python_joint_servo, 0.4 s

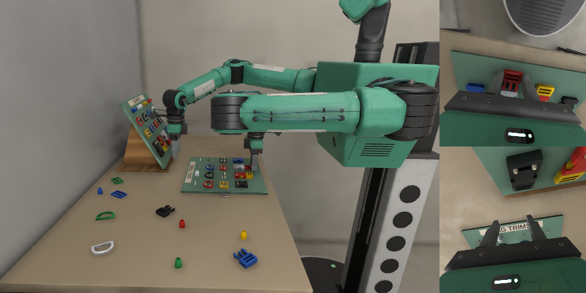R joints 97 27 -109 83 -81 75 -126, 665 -138 84, 0 1 -100, 0 -100 -1, 57. L joints 87 -6 -104 104 83 -78 -68, 354 -158 25, 1 0 -100, 0 100 0, 37. Torso joints 581. Base. Camera 493 850 453, 0 -95 -33, -100 -1 2
right.servo_j([1.701, 0.475, -1.895, 1.451, -1.422, 1.317, -2.202])
right.gripper.move(0.057)
left.servo_j([1.513, -0.113, -1.807, 1.819, 1.449, -1.370, -1.191])
left.gripper.move(0.037)
torso.move(0.581)
base.move(0.000, 0.000, 0.000)

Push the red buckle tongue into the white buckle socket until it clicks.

right.servo_j([1.700, 0.475, -1.895, 1.449, -1.422, 1.317, -2.204])
left.servo_j([1.512, -0.094, -1.802, 1.756, 1.462, -1.368, -1.273])
left.gripper.move(0.000)
